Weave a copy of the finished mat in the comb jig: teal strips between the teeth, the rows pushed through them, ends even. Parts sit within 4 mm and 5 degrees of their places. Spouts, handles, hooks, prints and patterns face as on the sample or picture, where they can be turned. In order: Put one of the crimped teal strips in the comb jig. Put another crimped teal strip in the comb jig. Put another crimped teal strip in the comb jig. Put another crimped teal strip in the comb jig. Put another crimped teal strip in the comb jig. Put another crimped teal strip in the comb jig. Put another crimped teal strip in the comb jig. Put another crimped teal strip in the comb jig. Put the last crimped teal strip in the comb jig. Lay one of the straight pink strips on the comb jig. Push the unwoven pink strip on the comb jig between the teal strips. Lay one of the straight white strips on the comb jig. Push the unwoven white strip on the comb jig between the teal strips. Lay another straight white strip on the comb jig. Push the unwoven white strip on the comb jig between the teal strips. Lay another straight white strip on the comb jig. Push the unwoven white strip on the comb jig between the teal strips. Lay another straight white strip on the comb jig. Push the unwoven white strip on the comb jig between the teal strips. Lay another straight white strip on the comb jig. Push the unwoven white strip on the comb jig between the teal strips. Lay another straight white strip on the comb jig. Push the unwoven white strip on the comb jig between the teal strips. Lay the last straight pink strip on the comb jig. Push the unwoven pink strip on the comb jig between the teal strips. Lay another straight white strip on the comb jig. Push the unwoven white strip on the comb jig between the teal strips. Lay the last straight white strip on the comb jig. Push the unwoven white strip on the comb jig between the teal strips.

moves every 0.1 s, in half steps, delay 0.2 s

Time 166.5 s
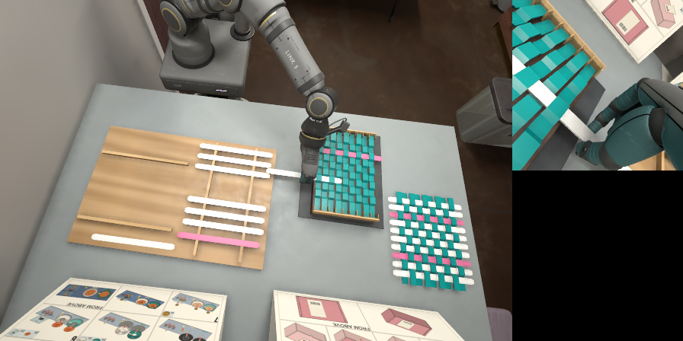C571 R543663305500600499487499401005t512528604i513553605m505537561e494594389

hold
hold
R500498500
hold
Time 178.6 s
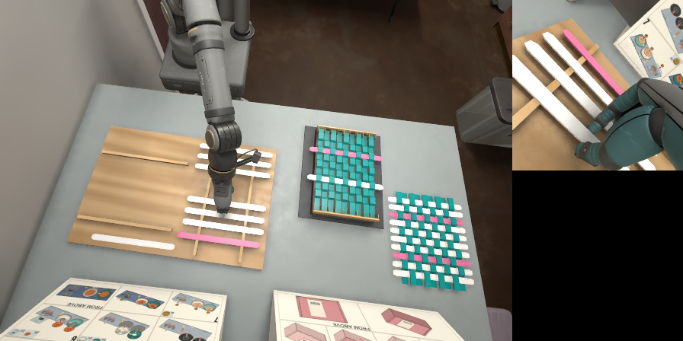C571 R487666285500600500487500401005t513527605i513552606m506536562e472586380

R498474500t500502499i500499500
R500464500
R500464500
R500468500t500501500i500498500
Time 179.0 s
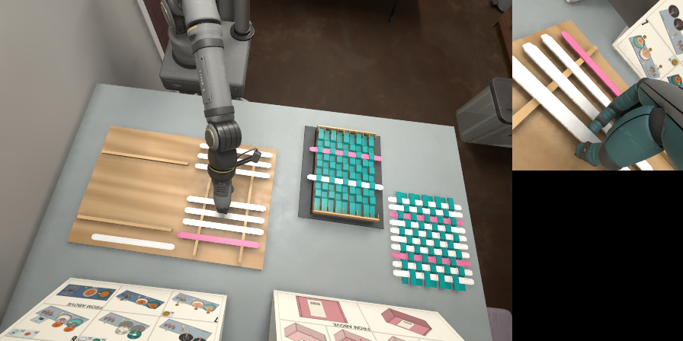C571 R487665285499600500487500401005t513527605i513553605m506536561e472585381

hold
R498488500
hold
hold
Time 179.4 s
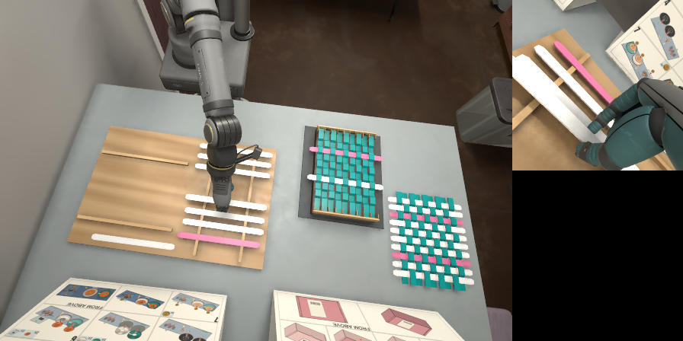C571 R487660285500600500487500401005t513527604i513553606m506536561e471584382

hold
R502490500
R507480504
R526468511
R549462519
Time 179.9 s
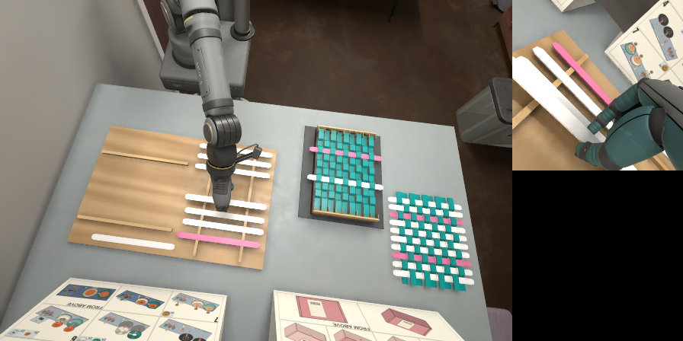C571 R487659285500600500487500401005t512527605i513552606m506536561e470584382

R572466526
R583474529498500500500
R581486529
R574494525
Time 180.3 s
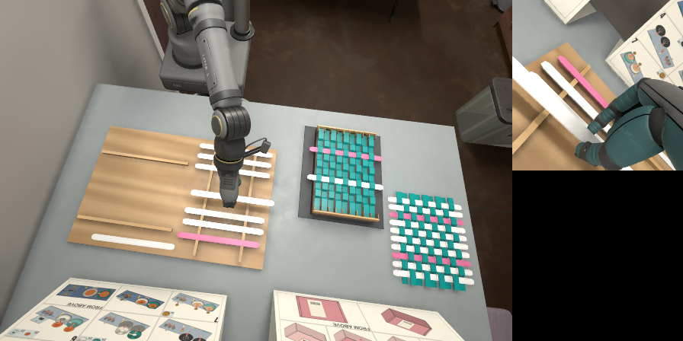C571 R493654287500600500487500401005t512527605i513552606m506536561e472582384

R578504528498500500500
R585512530
R585528530498500500500
R574542527
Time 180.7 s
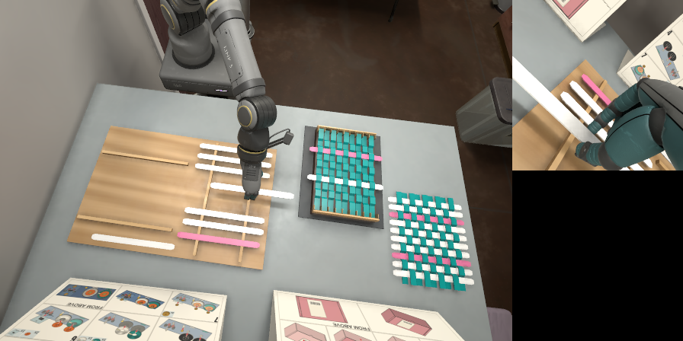C571 R504653291500600499487499401005t512527605i513552606m506536561e477583387

R551546519
R528540511
R511526505
hold
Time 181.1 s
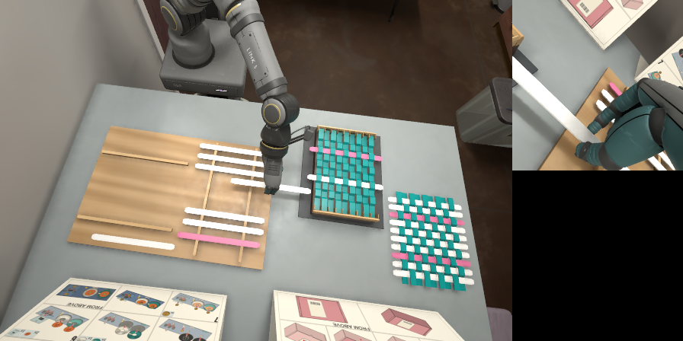C571 R518658296499600498487498401005t512527605i513552606m506536561e483586388

hold
hold
hold
R500504498
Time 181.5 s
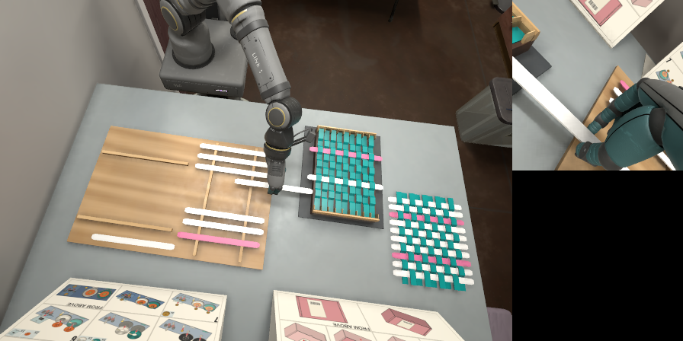C571 R520662296500600498487498401005t512527605i513552606m506536561e485587388

R505508497
R511510497
R517508498
R521502497
R523496498
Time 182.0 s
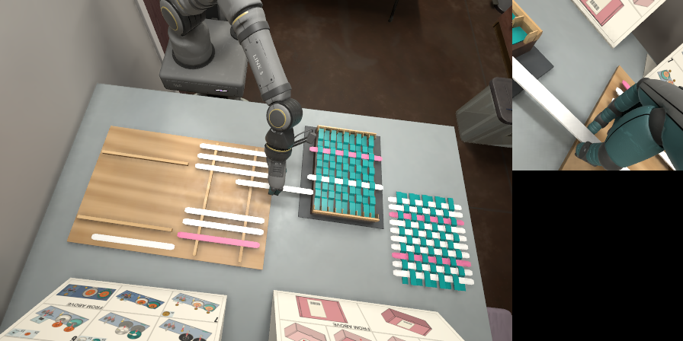C571 R520663296500600498487498401005t512527605i513552606m506536561e485588387

R524494496
R524496496
R524498496
R526500496
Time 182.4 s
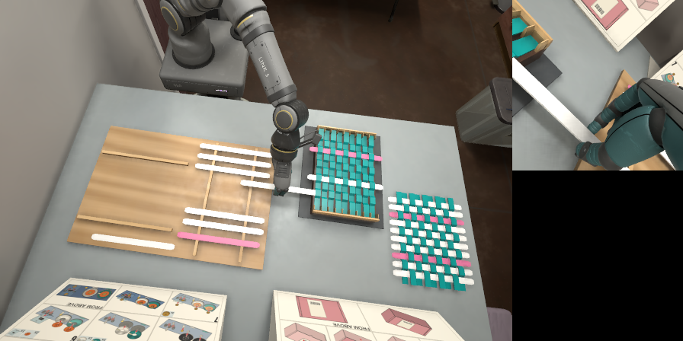C571 R524663296500600498487498401005t512527605i513552606m506536561e487589386

R526500496
R524502496
R524500496
R524500496
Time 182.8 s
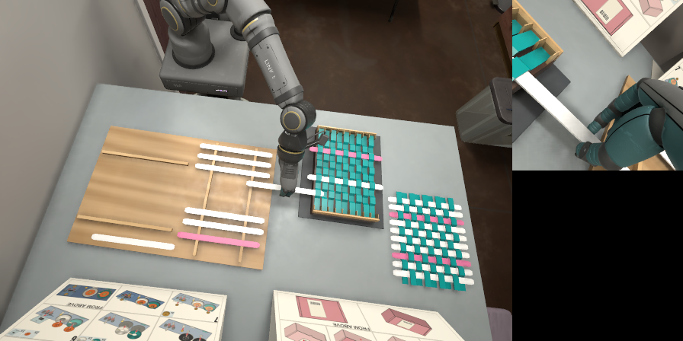C571 R528663295500600498487498401005t512527605i513552606m506536561e489592385

R526498496
R528498497
R533498494
R539500493498500500500
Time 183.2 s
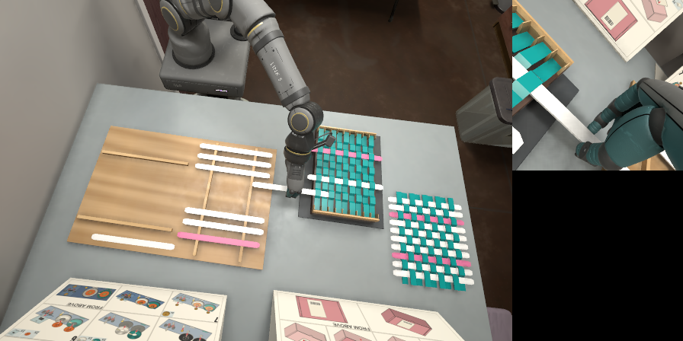C571 R532663295500600498487498401005t512527605i513552606m506536561e490594384

R545500493
R549500494
R547498493
R539498493
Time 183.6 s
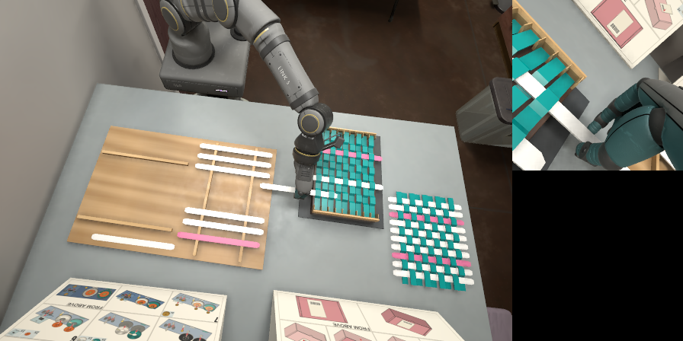C571 R537663294500600498487498401005t512527605i513552606m506536561e493599383

R526498496
hold
hold
hold
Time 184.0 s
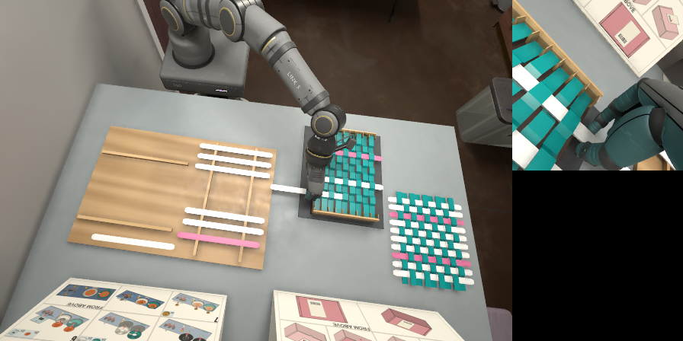C571 R544663293500600497487497401005t512527605i513552606m506536561e496605380

R498500500
hold
Rt500501500
Ri500499500
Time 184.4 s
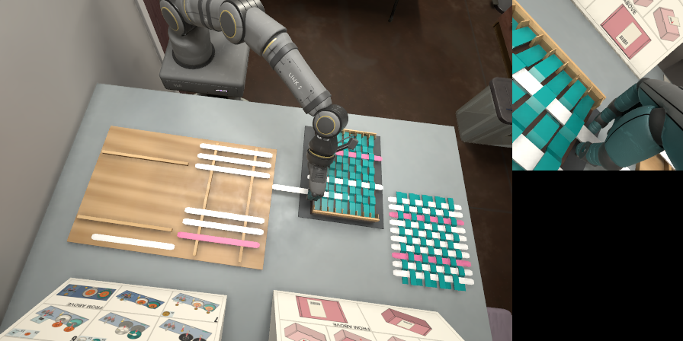C571 R546663293500600497487497401005t512527605i513552606m506536561e496606380

Rt500499500i500501500
Ri500502500
Rt500497500i500503500
Rt500497500i500503500
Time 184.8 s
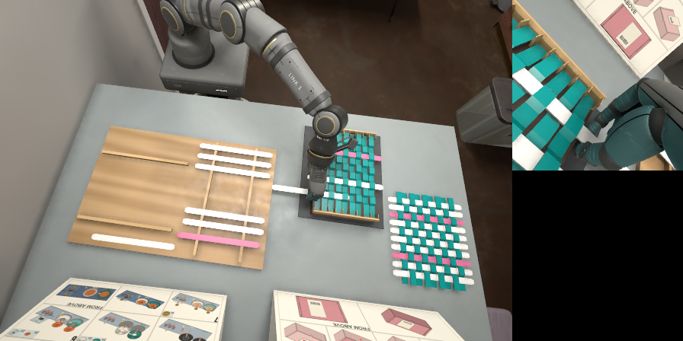C571 R545663293500600497487497401006t512526605i513553606m506536561e496606380

Rt500496500i500504500
Rm500500501
Ri500501500
hold
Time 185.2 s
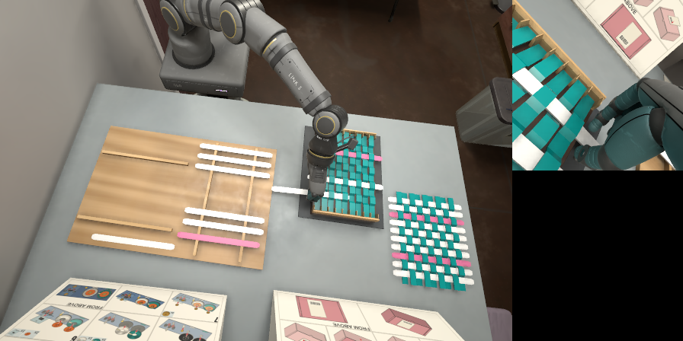C571 R545663293500600497487497401010t512523605i513556606m506536561e496606380

hold
R492494500
R483490502
R460488504502500499500
R436490509
R408496514
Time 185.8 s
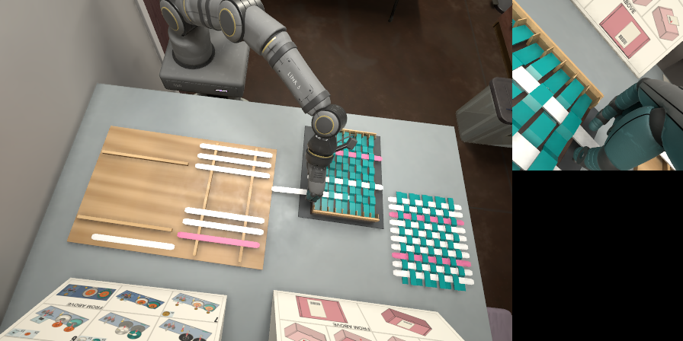C571 R544663293500600497487497401012t512522605i513557606m506536562e496605381

R388498517504500499500
R386498517
R395498515
R420498513
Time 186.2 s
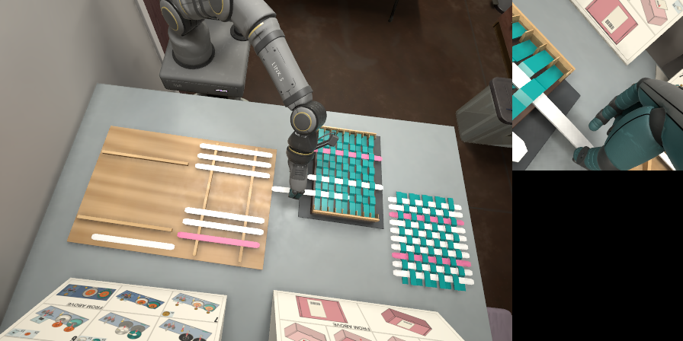C571 R531662295501600499487499401012t512522605i513557606m506536562e490595384

R442500508502502500500
R466500506
R483500502
hold
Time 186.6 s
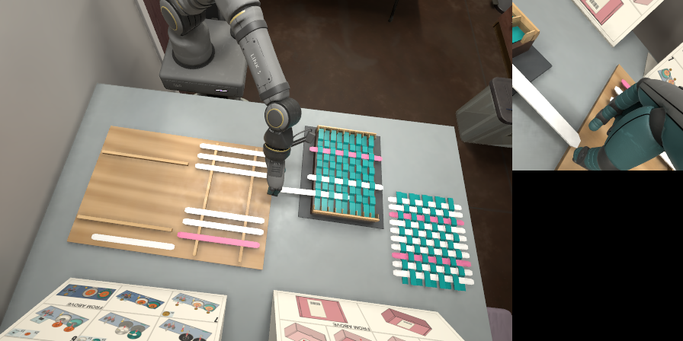C571 R519662296501600500487500401012t512522605i513557606m506536562e484587387

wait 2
R507502498
R513508497
R520516495500502500500
R522520495
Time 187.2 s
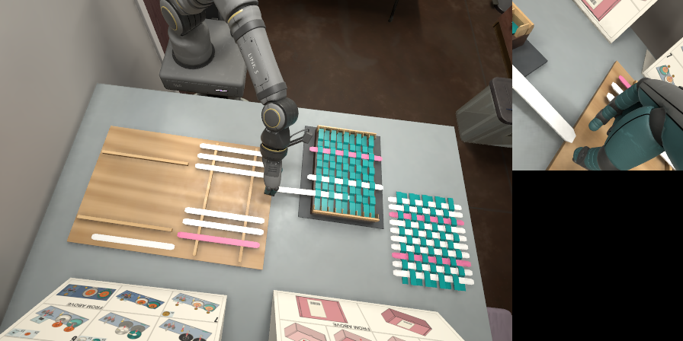C571 R518662297500600500486500401012t512522605i513557606m506536562e483586387

R516522496500502502500
R509520496
hold
hold
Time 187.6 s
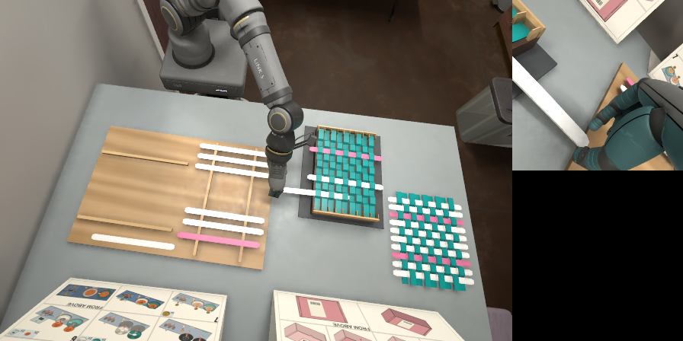C571 R521665296500600500485500401012t512522605i513557606m506536562e486589386

hold
Rt501504500i500496500
Rt500506500i500494500
Ri500494500
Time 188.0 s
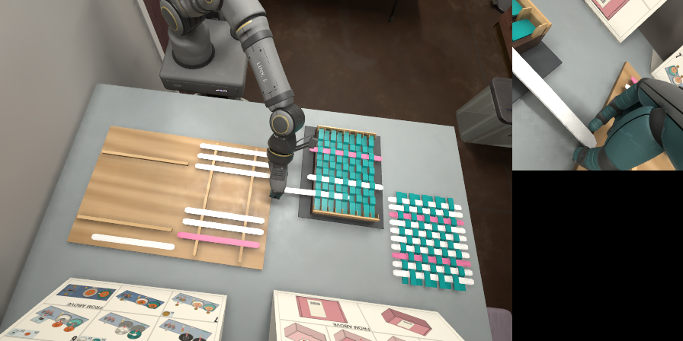C571 R522666296499600500485500401012t512522605i513557606m506536562e487590385

Rt500505500i500493500
Rt500501499i500497499
hold
Rm500500499
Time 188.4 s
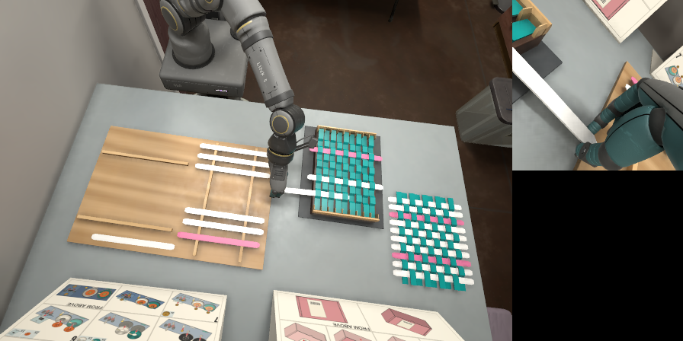C571 R522667296499600500485500401005t512527605i513552606m506536562e487590385

R498492501
R498486501
R497480503
R497480503
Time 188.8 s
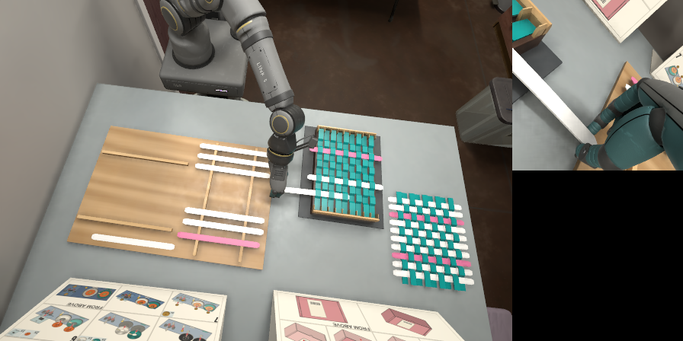C571 R522666296499600500485500401006t512526604i513551605m506536562e487590385

R498484501
hold
hold
hold
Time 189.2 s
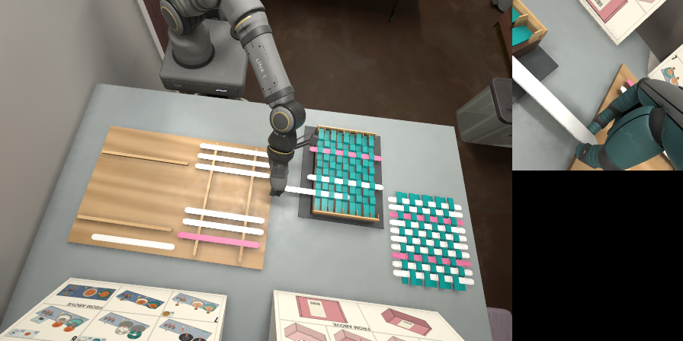C571 R521664296499600500485500401006t512526604i513551605m506536561e486589386

hold
R506498500500502498500
R517498496
R533500494
R546500491
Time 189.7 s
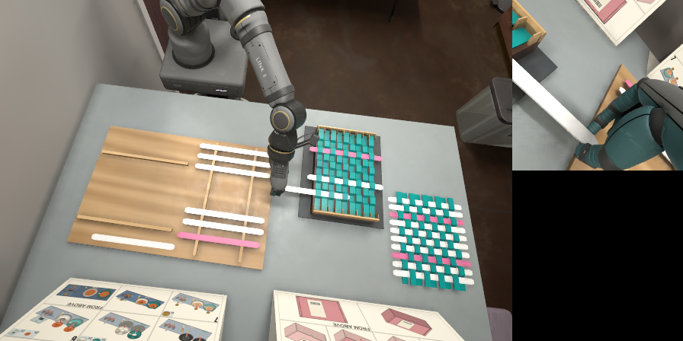C571 R522663296500600500485500401006t512526604i513551605m506536561e486589386

R556500491
R562498491
R564498491
R562498491
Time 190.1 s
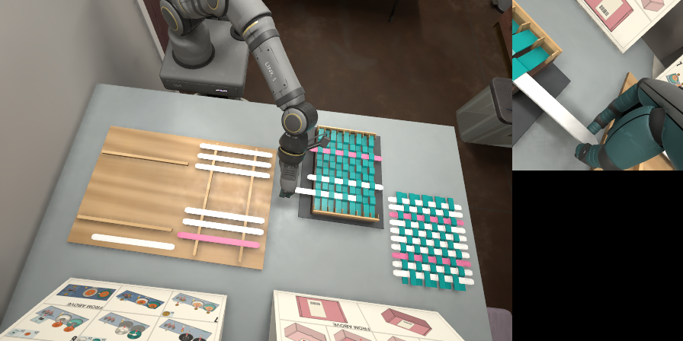C571 R528663295500600500484500401006t512526604i513551605m506536561e489593384

R562500491
R558500490
R547500493
R534498494
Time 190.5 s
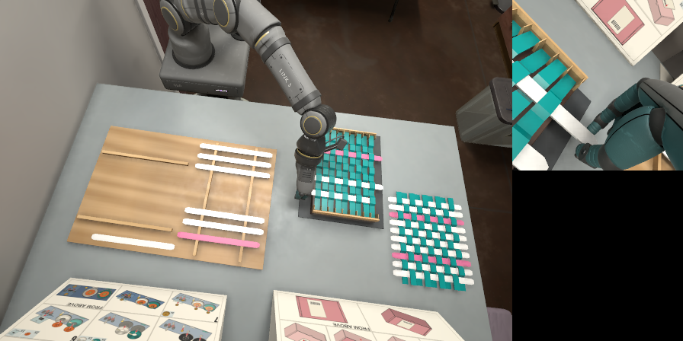C571 R538663294500600500484500401006t512526604i513551605m506536561e493600382

hold
hold
hold
R500500500
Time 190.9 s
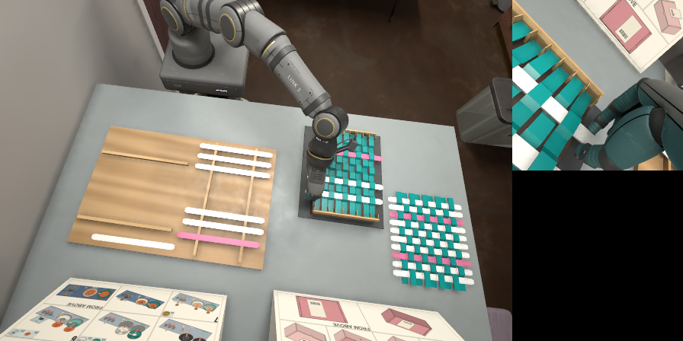C571 R545663293500600500484500401006t512526604i513551605m506536561e496607379

hold
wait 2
Rt501501500i500499500
Rt500501500
Rt500499500i500501500
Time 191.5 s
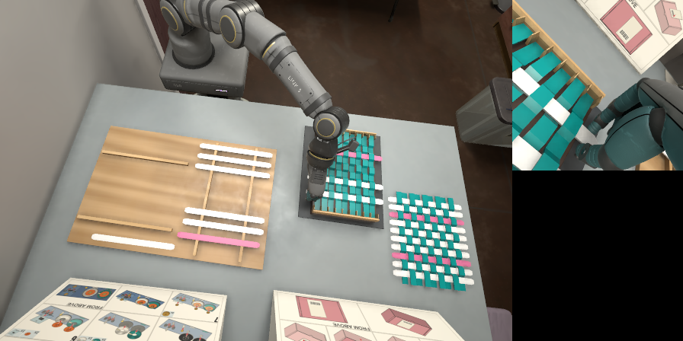C571 R545663293500600500484500401006t512526604i513551605m506536561e496608379

Rt500499500i500501500
Rt500498500i500502500
Rt500498500i500503500
Ri500504500
